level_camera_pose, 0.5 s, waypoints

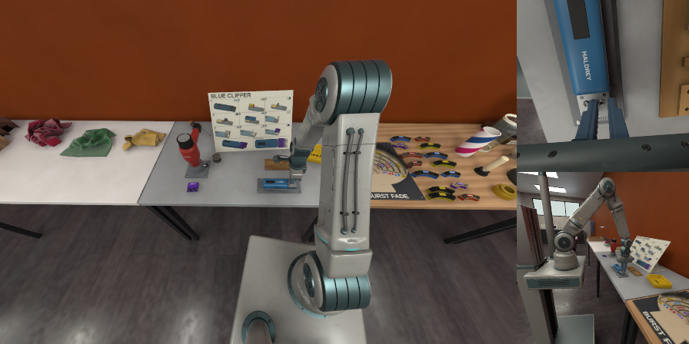R 162 690 458, 0 100 1, 5 -1 100, 12. Base. Camera 730, 0 81 59, 100 0 0
R540672364500600501505499600012 B500500500

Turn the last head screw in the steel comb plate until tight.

R541672366500600501436499577000
